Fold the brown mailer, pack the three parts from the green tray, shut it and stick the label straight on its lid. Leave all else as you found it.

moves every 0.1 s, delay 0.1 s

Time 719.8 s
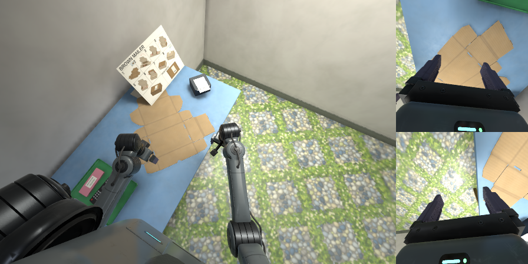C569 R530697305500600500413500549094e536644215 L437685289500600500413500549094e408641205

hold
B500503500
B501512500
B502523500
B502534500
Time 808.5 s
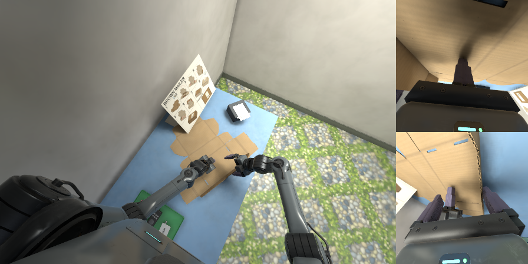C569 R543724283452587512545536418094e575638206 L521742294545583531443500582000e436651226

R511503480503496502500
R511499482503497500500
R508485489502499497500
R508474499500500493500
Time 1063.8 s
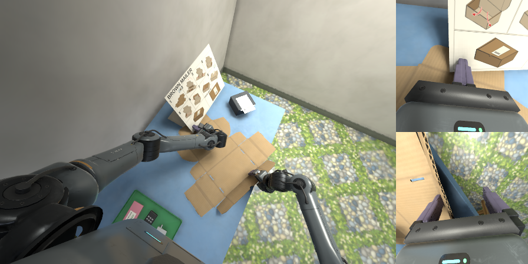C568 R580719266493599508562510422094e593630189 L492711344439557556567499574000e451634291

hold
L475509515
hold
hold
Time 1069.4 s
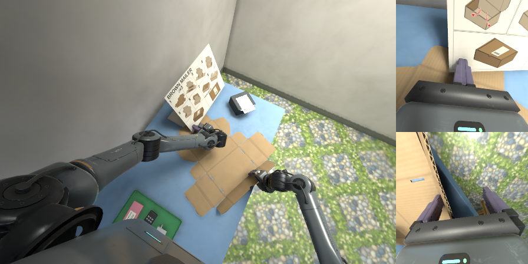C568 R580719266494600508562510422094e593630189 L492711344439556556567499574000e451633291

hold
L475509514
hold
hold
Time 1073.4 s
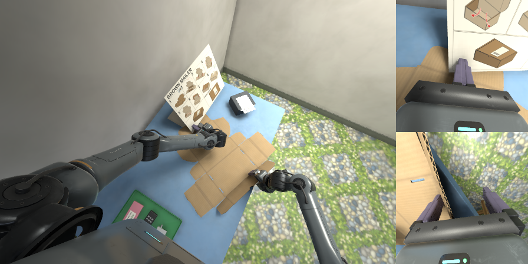C568 R580719266494600507562510422094e593630190 L492711344439556556567499574000e450633291

hold
hold
hold
hold
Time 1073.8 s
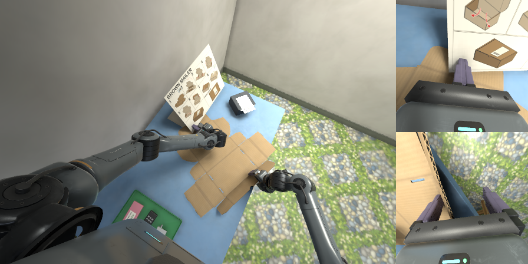C568 R580719266494600507562510422094e593630189 L492711344439556556567499574000e450633291

hold
hold
hold
hold
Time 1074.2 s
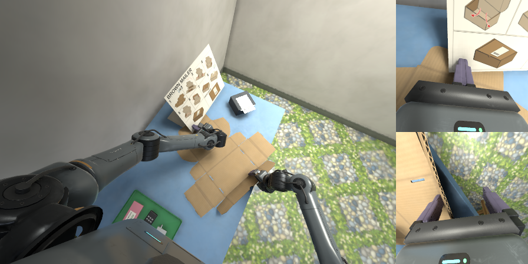C568 R580719264494600507561510422094e593630188 L492711343439556556567499574000e451634290

hold
hold
hold
hold
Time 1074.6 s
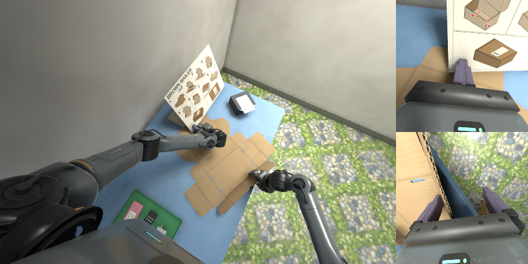C568 R580719266494600507562510422094e593630190 L492711344439556556567499574000e450633291

hold
hold
hold
hold
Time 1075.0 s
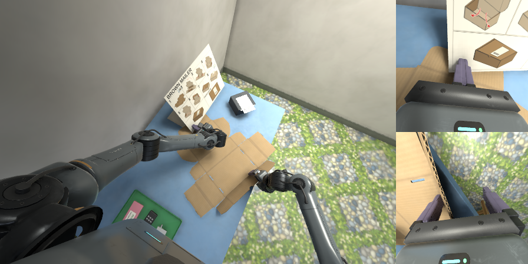C568 R580719266494600507562509422094e593630190 L492711344439556556567499574000e450633291

hold
hold
hold
hold
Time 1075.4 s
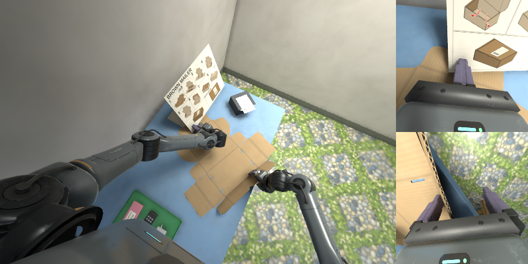C568 R580719266494600507562510422094e593630190 L492711344439556556567499574000e450633291

hold
hold
hold
hold
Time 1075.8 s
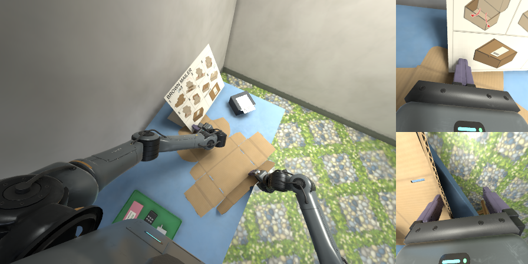C568 R580719266494600507562510422094e593630190 L492711344439556556567499574000e450633291

hold
hold
hold
hold
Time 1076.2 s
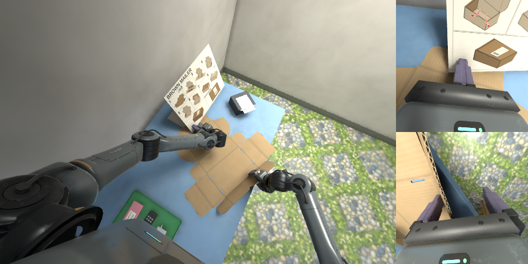C568 R580719266494600507562510422094e593630190 L492711344439556556567499574000e450633291

hold
hold
hold
hold
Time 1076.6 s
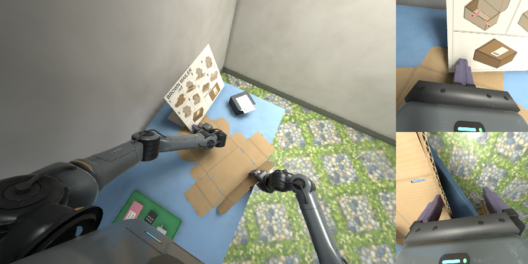C568 R580719266494600507562510422094e593630190 L492711344439556556567499574000e450633291

hold
hold
hold
hold
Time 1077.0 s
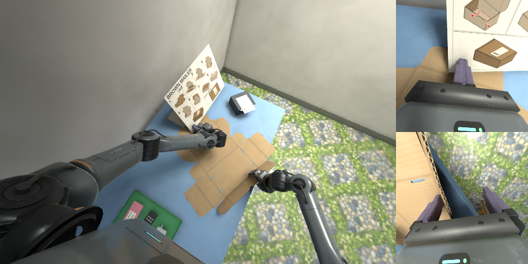C568 R580719264494600507561510422094e593630188 L492711343439556556567499574000e451634290

hold
hold
hold
hold
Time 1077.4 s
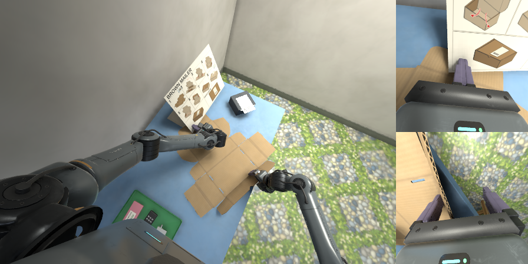C568 R580719266494600507562510422094e593630190 L492711344439556556567499574000e450633291

hold
hold
hold
hold
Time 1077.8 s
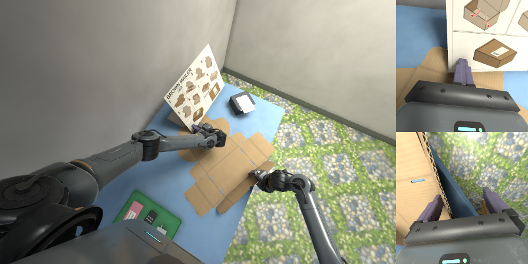C568 R580719266494600507562509422094e593630190 L491711344439556556567499574000e450633292

hold
hold
hold
hold
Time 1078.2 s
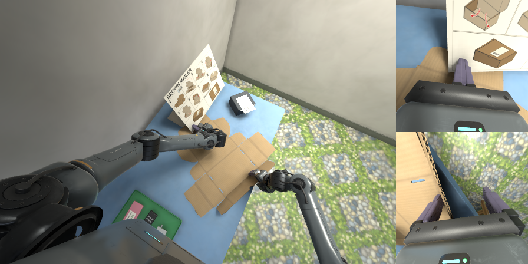C568 R580719266494600507562509422094e593630190 L491711344439556556567499574000e450633291

hold
hold
hold
L475509514
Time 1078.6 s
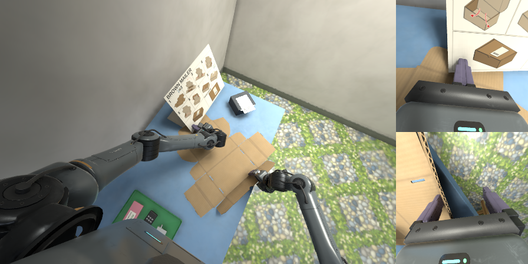C568 R580719266494600507562510422094e593630190 L491711344439556556567499574000e450633291

hold
hold
hold
hold
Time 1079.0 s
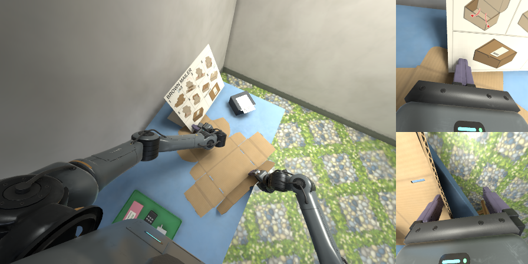C568 R580719266494600507562510422094e593630190 L491711344439556556567499574000e450633292

hold
L474509514
hold
hold
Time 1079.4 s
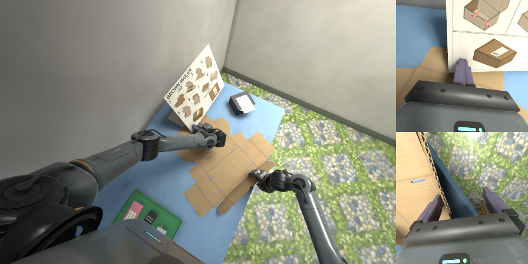C568 R580719266494600507562510422094e593630190 L491711344439556556567499574000e450633292

hold
hold
hold
hold
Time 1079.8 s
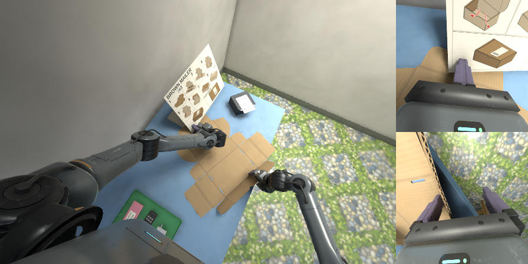C568 R580719266494600507562509422094e593630190 L491711344439556556567499574000e450633292

hold
hold
hold
hold
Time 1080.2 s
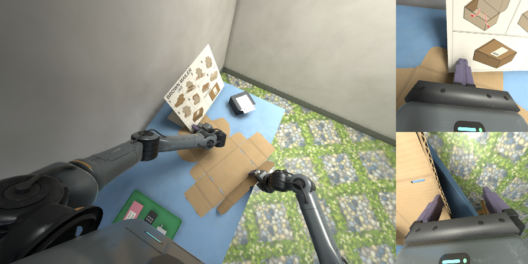C568 R580719264494600507561510422094e593630188 L492711343439556556568499574000e450634290

hold
hold
hold
hold
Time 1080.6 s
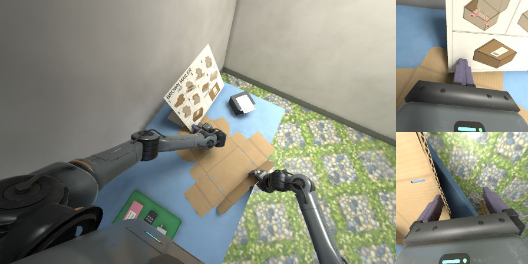C568 R580719266494600507562509422094e593630190 L491711345439556556567499574000e450633292

hold
hold
hold
hold
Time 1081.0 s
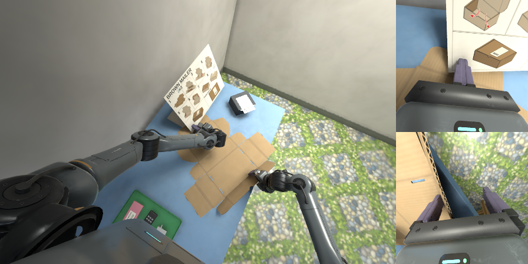C568 R580719266494600507562510422094e593630190 L491711344439556556567499574000e450633292

hold
hold
hold
hold
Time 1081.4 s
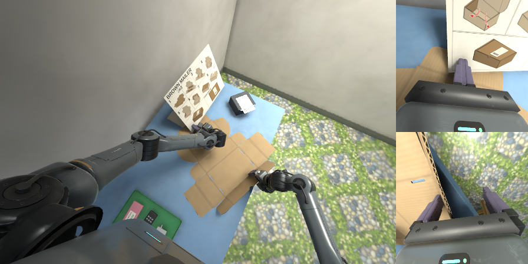C568 R580719266494600507562510422094e593630190 L491711344439556556567499574000e450633292

hold
hold
hold
hold
